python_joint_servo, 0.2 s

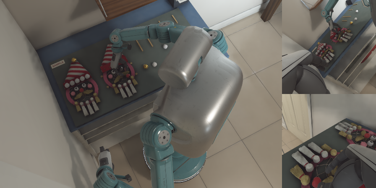R joints 62 12 -72 43 97 -77 -46, 458 -86 59, -51 -10 -85, 20 95 -23, 13, tips 15 27 124, 16 67 125, 7 43 73. L joints -41 34 77 140 102 -98 -37, 179 410 281, 0 0 -100, -77 64 0, 96, tips 15 12 123, 21 -106 124, 4 -106 125. Torso joints 368. Base. Camera -78 497 1553, 23 -32 -92, -84 -55 -2
right.servo_j([1.087, 0.217, -1.253, 0.749, 1.691, -1.347, -0.796])
right.gripper.move(0.013)
right.move_thumb(0.015, 0.027, 0.124)
right.move_index(0.016, 0.067, 0.125)
right.move_middle(0.007, 0.043, 0.073)
left.servo_j([-0.712, 0.585, 1.352, 2.437, 1.774, -1.715, -0.645])
left.gripper.move(0.096)
left.move_thumb(0.015, 0.012, 0.123)
left.move_index(0.021, -0.106, 0.124)
left.move_middle(0.004, -0.106, 0.125)
torso.move(0.368)
base.move(0.000, 0.000, 0.000)

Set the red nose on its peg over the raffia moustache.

right.servo_j([1.085, 0.220, -1.253, 0.751, 1.690, -1.345, -0.796])
right.gripper.move(0.020)
right.move_thumb(0.014, 0.022, 0.125)
right.move_index(0.015, 0.072, 0.126)
right.move_middle(0.006, 0.044, 0.074)
